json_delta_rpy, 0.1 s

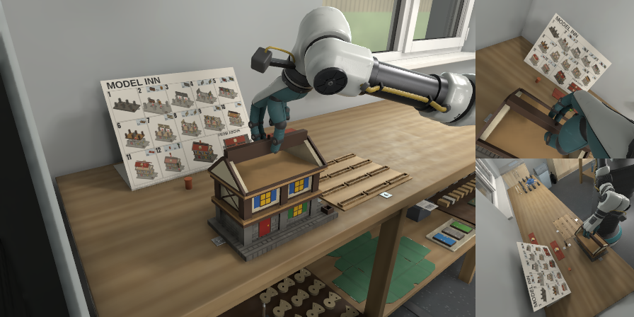R 576 -302 179, 1 1 -100, 47 -88 0, 24, tips 15 27 125, 24 66 125, 7 67 125, -10 41 62, -22 40 55. Base. Camera 673 275 400, -6 -92 -40, -100 7 -2

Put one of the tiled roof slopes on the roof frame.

{"arm": {"grip": 0.26, "ring": {"ring_x": 0.1, "ring_y": 0.2, "ring_z": 2.1}, "little": {"little_x": -0.2, "little_y": -0.1, "little_z": 1.6}}}
